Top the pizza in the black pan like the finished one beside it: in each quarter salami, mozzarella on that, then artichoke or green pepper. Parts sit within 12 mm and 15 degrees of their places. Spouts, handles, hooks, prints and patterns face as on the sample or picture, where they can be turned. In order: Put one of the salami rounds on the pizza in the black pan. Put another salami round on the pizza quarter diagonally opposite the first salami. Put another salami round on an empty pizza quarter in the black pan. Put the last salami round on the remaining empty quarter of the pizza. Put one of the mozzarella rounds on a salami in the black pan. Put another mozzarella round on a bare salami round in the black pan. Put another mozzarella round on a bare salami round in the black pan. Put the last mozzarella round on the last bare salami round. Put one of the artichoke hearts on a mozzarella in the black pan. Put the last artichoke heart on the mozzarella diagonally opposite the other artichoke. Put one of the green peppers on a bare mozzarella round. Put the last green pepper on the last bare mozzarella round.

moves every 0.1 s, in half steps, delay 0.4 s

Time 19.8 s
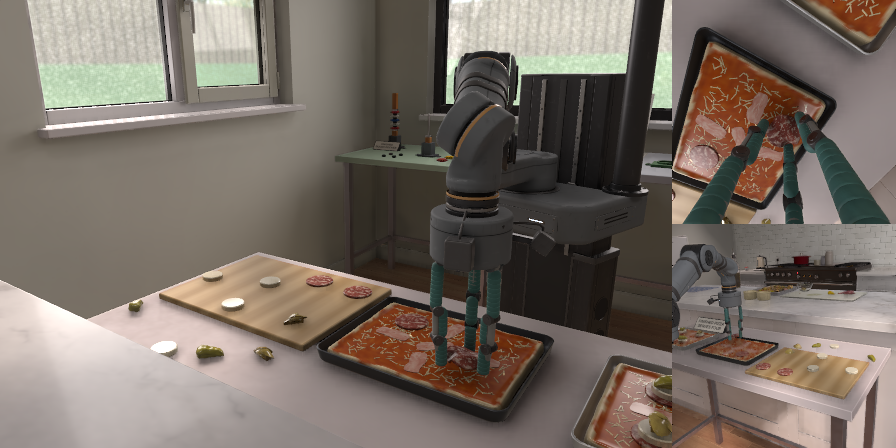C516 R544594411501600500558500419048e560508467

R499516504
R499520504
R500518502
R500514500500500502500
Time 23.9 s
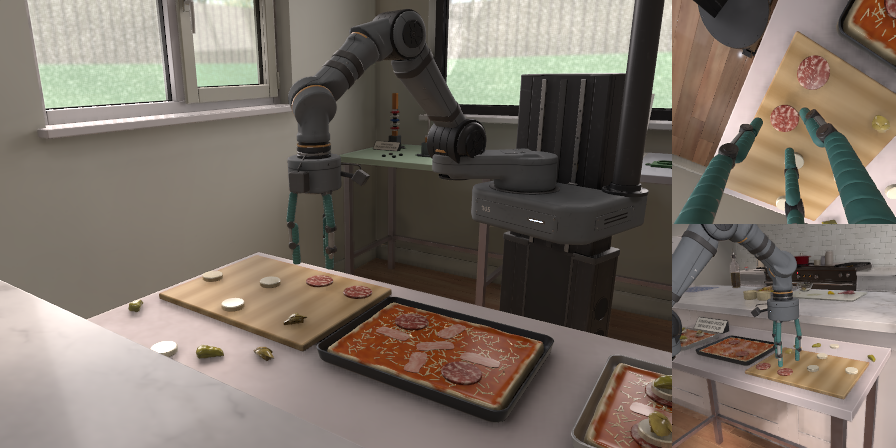C516 R490590499500600500558500418067e531486529

R502544498
R502542498
R502530500
R500518500
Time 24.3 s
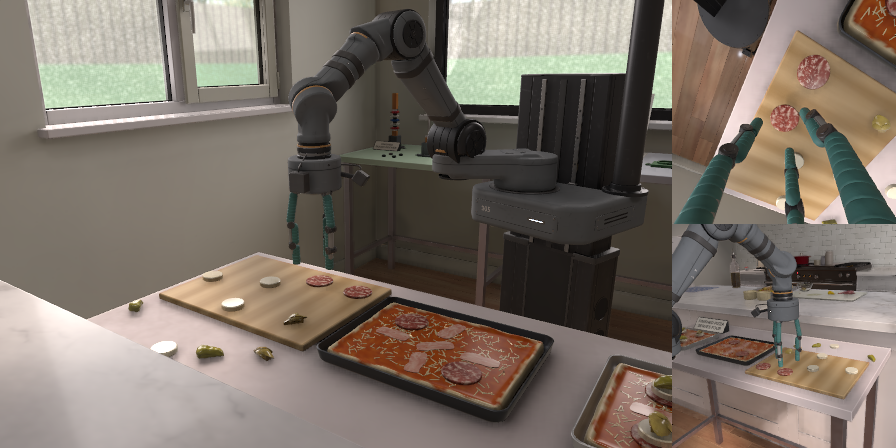C516 R490592499500600500558500418067e530487528

R500508500
hold
hold
R500502500500500500490
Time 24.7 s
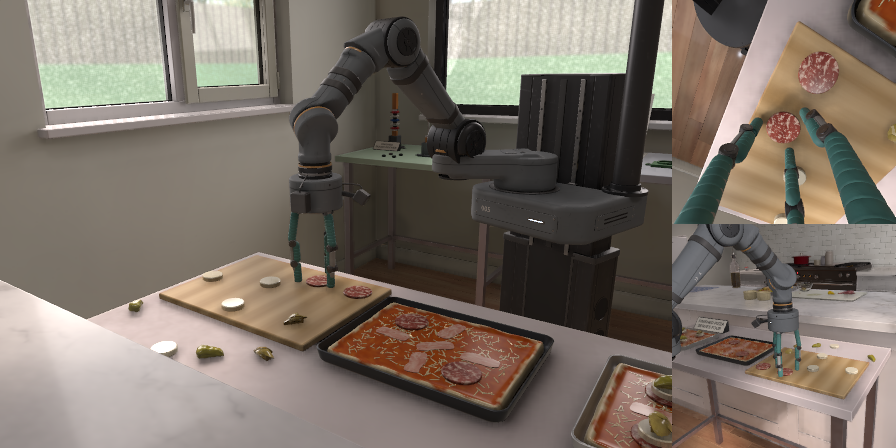C516 R490600499500600500558500418067e528490527

R500502500500500500490
R500502500502500500490
R500504500502500500485
hold
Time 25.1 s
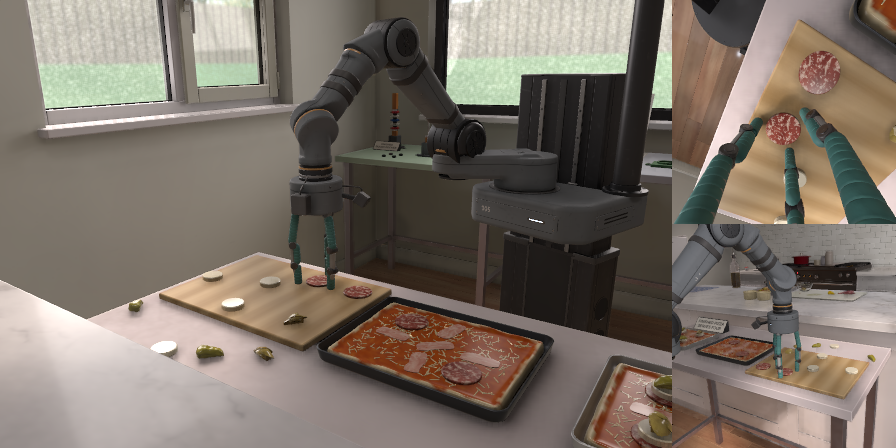C516 R491600499500600500558500418067e528490527

hold
R498504502502500500497
hold
hold
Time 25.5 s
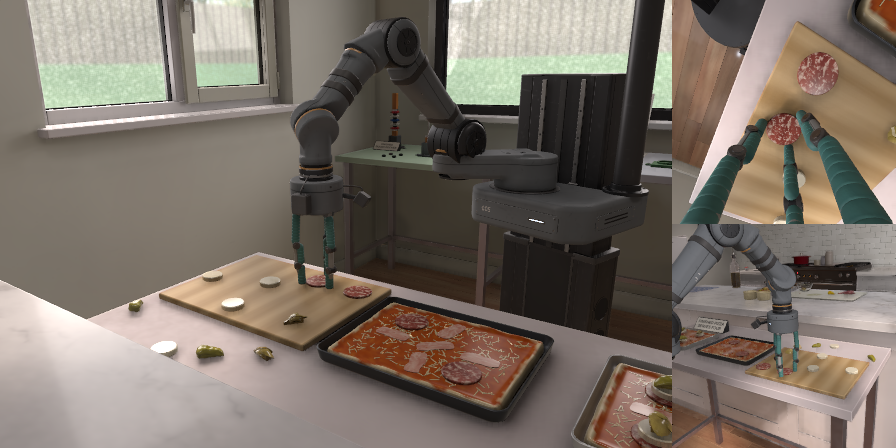C516 R491600498500600499558500418050e528490527

hold
R498488502
R502472500
R515452485
R532442467
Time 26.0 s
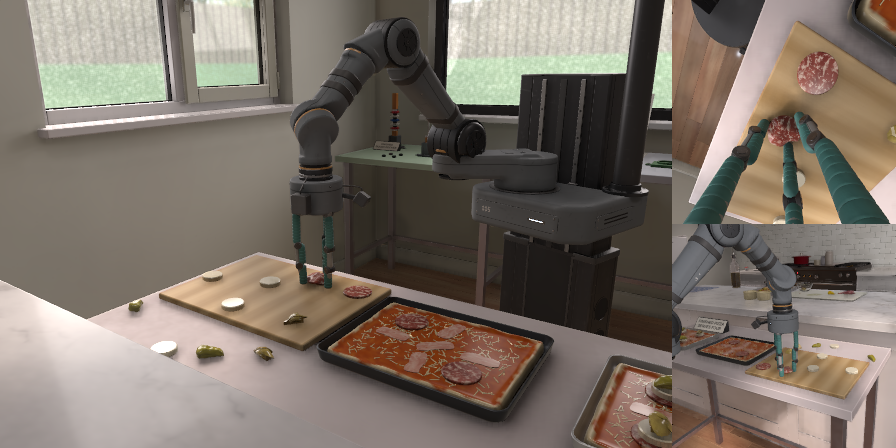C516 R491600498500600500558500418047e528490527

R555456447
R570480432
R575492425
R577494424
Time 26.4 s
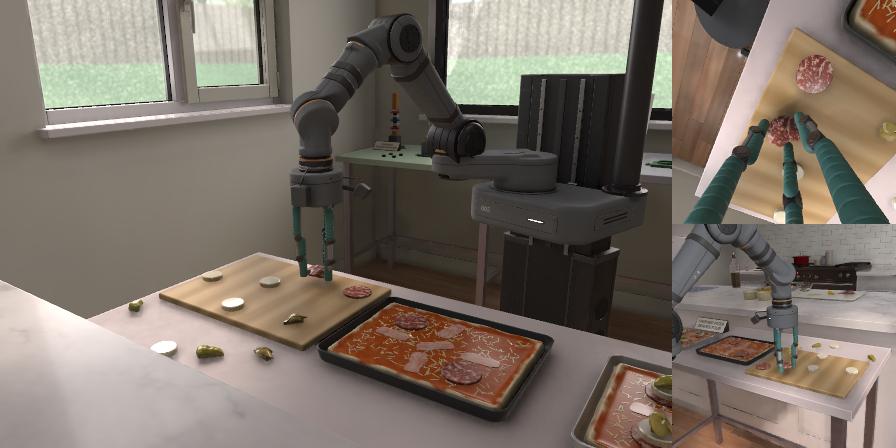C516 R493592497500600500557500418047e533486527

R578496426
R578498426
R575500425e533504459
R575502425e531508458
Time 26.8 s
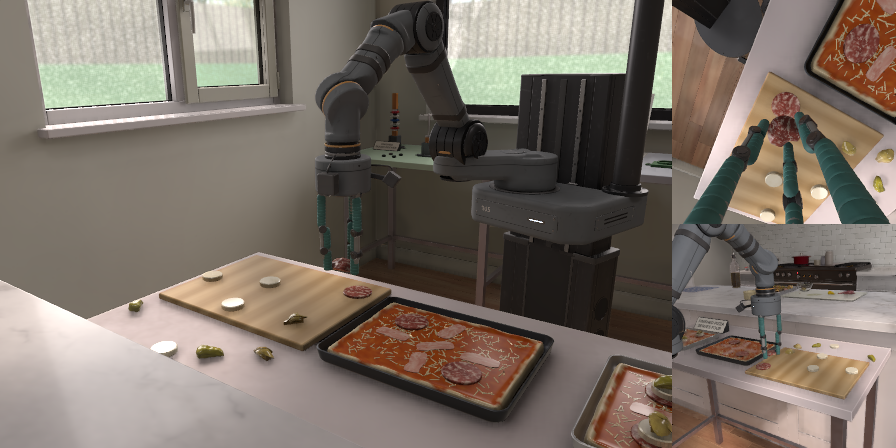C516 R508587482500600500558500418047e542483519

R576504427
R577506424
R577510424
R576512427
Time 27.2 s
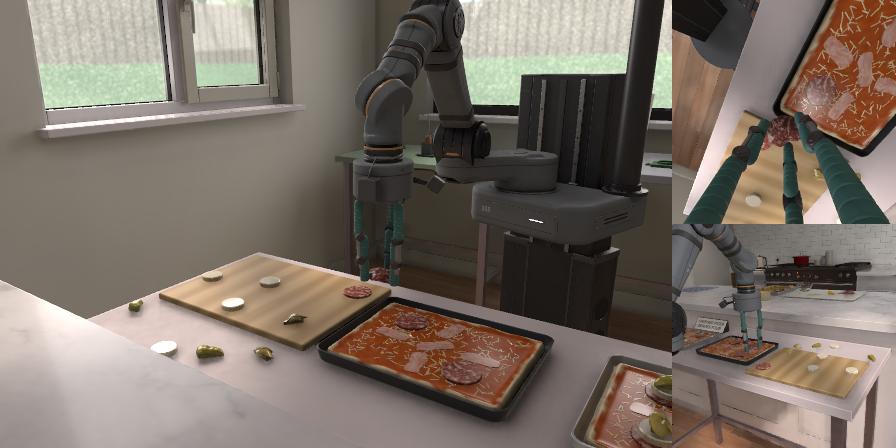C516 R522587468500600500558501418047e548483511

R574514427
R572514427498500500500
R562514439
R546514455
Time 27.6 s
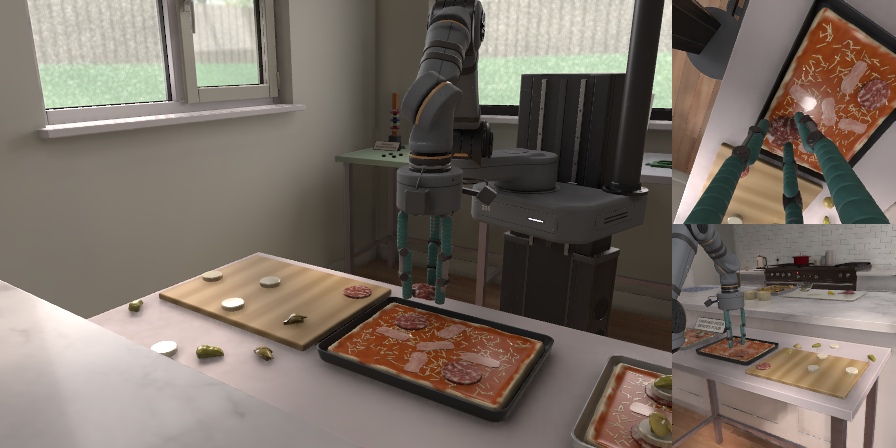C516 R539588451500600501558501418047e555485499

R524514475
R508514490
hold
hold
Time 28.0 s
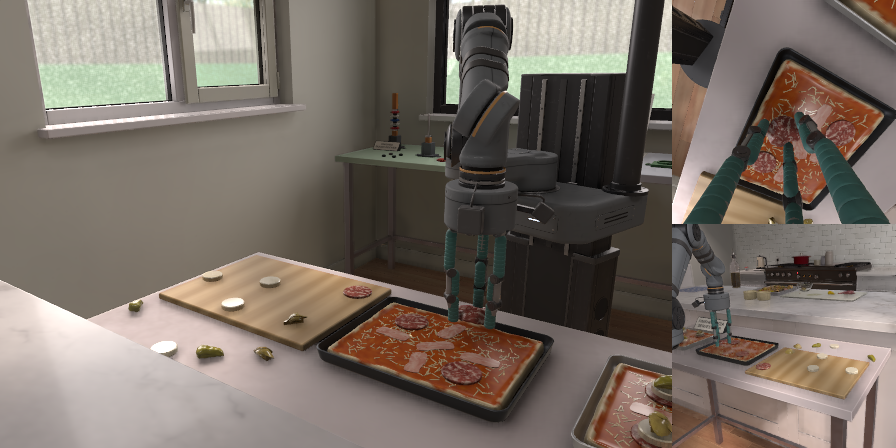C516 R555591437500600501558501418047e564489487

R500500502
hold
R500502500
R502508498
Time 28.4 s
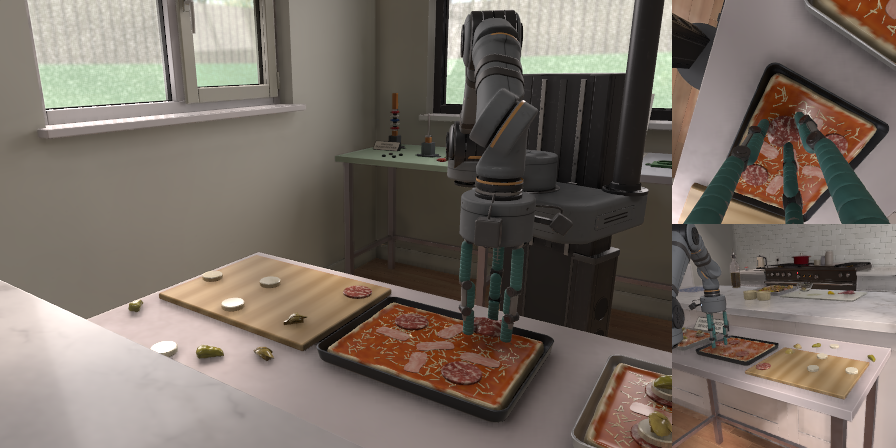C516 R558594433500600500557500418047e565491484

R502516498
R502520498
R500518500
R500512500
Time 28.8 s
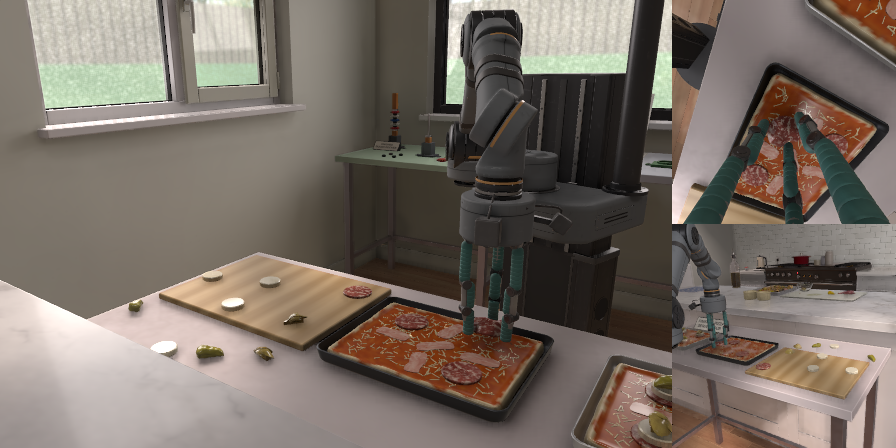C516 R558594433500600500558500418047e565492484

R500508500500500500517
hold
R500502500
hold
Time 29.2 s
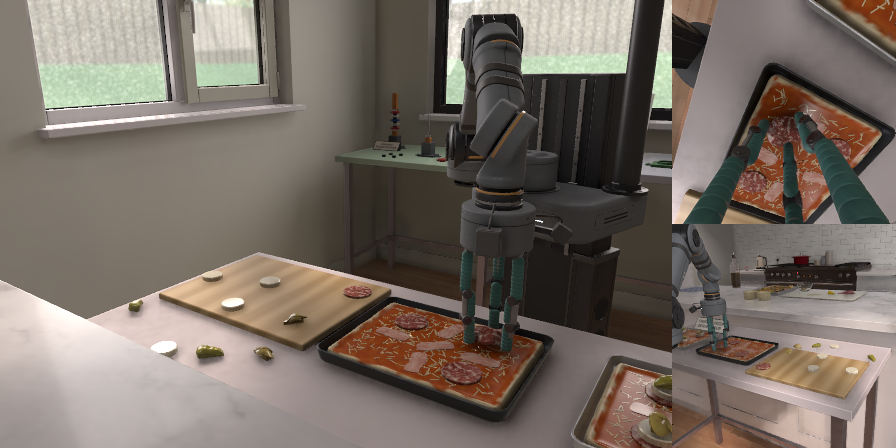C516 R558598433500600500557500418047e565493482

hold
hold
R500496500
R500482500
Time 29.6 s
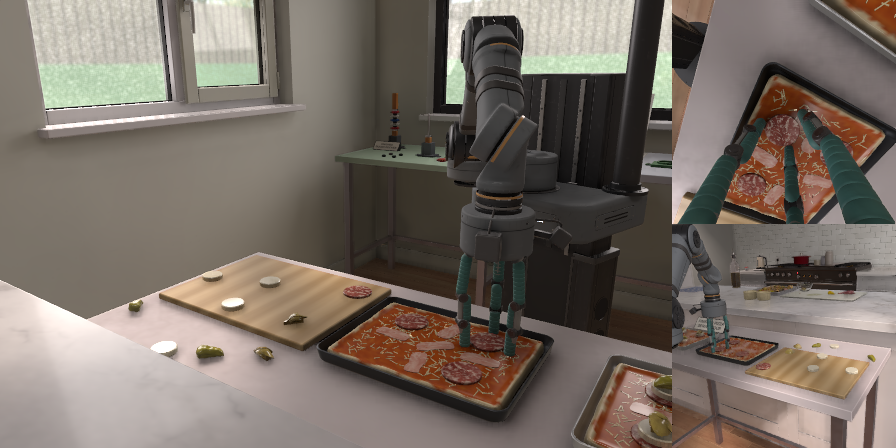C516 R558599433500600500558500418063e565493482

R498466500
R490446510
R478434523500500500503
R454448547
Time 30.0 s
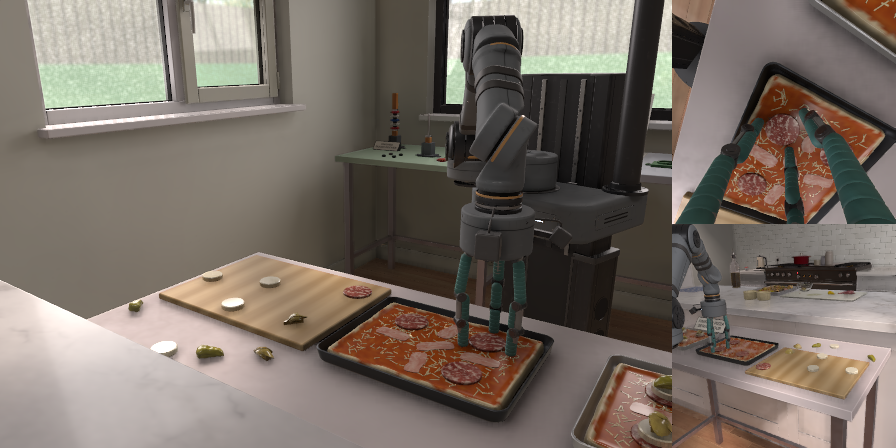C516 R558597433500600500557500418064e565493483

R436472569
R426488579
R424492582502502500500
R424496582
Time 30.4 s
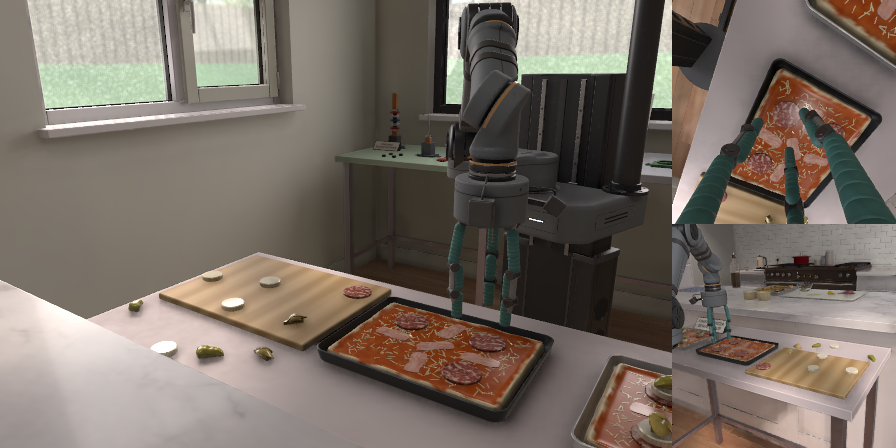C516 R553586438500600500558500418067e563486491

R426500579500502500500
R426504581
R426508581502502500500
R426512579
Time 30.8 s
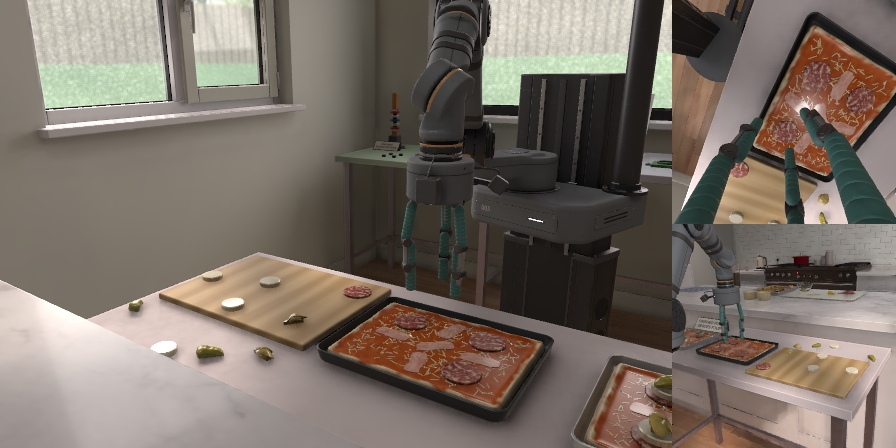C516 R537584455500600500557500418067e555482504

R427514575
R439516567
R453514552
R473514528e483510517
